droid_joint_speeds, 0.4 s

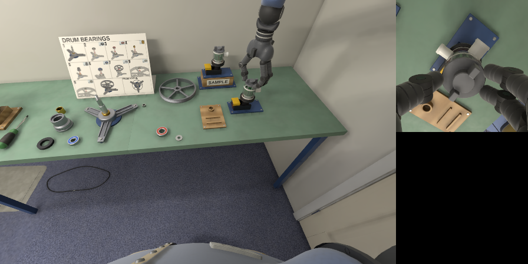R joints 121 35 -124 99 -71 23 -69, 800 -247 162, 0 1 -100, -77 -64 0, 48, tips 0 -35 177, 15 36 178, -15 34 178. Torso joints 593. Base. Camera 133 -5 604, 64 0 -77, 0 -100 0

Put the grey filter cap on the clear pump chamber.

[-0.03, 0.00, 0.00, 0.00, 0.02, -0.02, 0.01, 0.78, 0.000, 0.000, 0.000, 0.000, 0.000, 0.000, 0.000, 0.000, 0.000, 0.000, 0.000, 0.000, 0.000]
